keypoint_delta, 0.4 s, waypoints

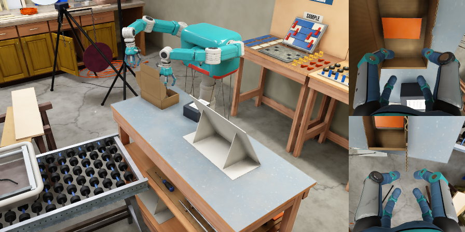R -271 838 1951, 9 99 -7, -100 9 3, 40, tips 0 -27 123, 26 0 123, 0 27 123, -26 0 123. L -51 925 1839, -1 100 2, 5 -2 100, 71, tips 0 45 124, 39 0 123, 0 -40 123, -40 0 123. Base. Camera 1067, 0 54 84, 100 0 0

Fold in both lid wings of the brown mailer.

R500500500505499500496500500t500501500i500500500m500500500r500500500 L557446420490496486494502536t500484500i489500500m500512500r512500500 B500500500
